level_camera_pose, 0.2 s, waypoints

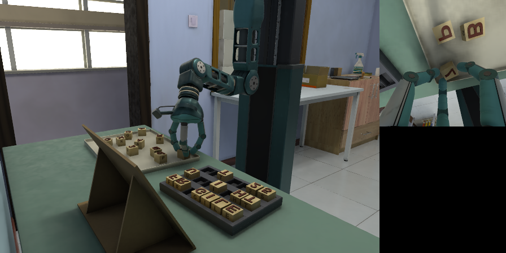R -5 298 811, 0 100 0, 22 0 98, 33, tips 0 -16 152, 37 21 153, -14 8 153. Base. Camera 332, 0 27 96, 100 -1 0
R499575453500600500522500598033t500500500i500500500m500500500 B500500500

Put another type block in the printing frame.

R499575453500600500522500598022t500506500i494496500m505497500
